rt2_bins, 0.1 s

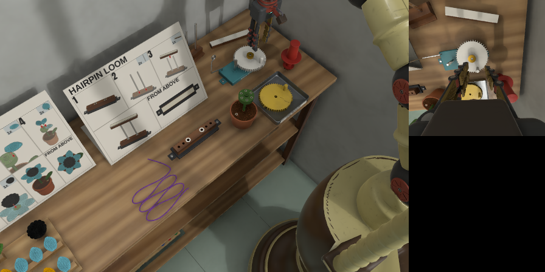R 733 -61 129, 0 0 -100, 11 -99 0, 43. Base. Camera -13 569 1145, 42 -24 -87, -47 -88 1

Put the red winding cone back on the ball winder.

0 118 114 135 128 128 126 138 128 128 128
